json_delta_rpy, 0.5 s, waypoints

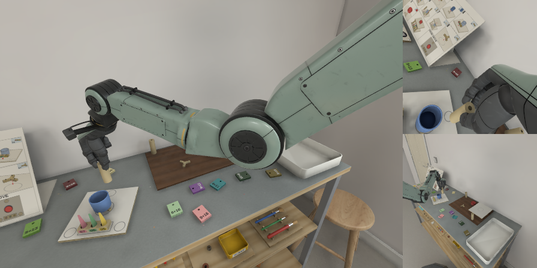R 649 480 162, 1 0 -100, 87 49 1, 17, tips 19 37 148, 31 72 150, 8 74 150, -14 52 67. Base. Camera 77 376 500, 81 -36 -46, -43 -90 -5

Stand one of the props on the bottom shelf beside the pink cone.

{"arm": {"position": {"x": -70.1, "y": 100.0, "z": 8.0}, "rotation": {"roll": 0.2, "pitch": 0.5, "yaw": 7.7}, "grip": 0.02, "thumb": {"thumb_x": 1.0, "thumb_y": 9.1, "thumb_z": -2.2}, "index": {"index_x": -0.9, "index_y": -4.5, "index_z": -1.3}, "middle": {"middle_x": -0.3, "middle_y": -4.6, "middle_z": -1.5}, "ring": {"ring_x": 0.0, "ring_y": 0.0, "ring_z": -0.1}}}
